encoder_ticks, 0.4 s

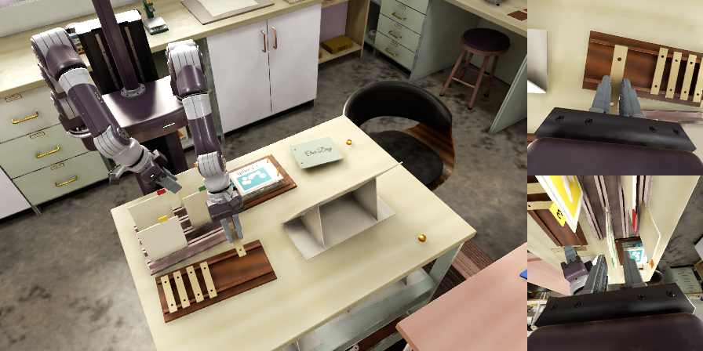R joints -13 31 1 95 -145 -50 76, 487 9 225, 2 45 -89, -100 -8 -6, 28. L joints -9 49 8 80 -15 17 -161, 643 118 102, 46 1 -89, -4 -100 -3, 19. Torso joints 769. Base. Camera 1259 -17 1011, -64 25 -73, 41 91 -6
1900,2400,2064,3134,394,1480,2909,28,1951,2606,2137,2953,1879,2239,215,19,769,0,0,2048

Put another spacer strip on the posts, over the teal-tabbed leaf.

1861,2445,2062,3089,392,1496,2954,28,2053,2450,2206,3137,1798,2116,207,0,769,0,0,2048
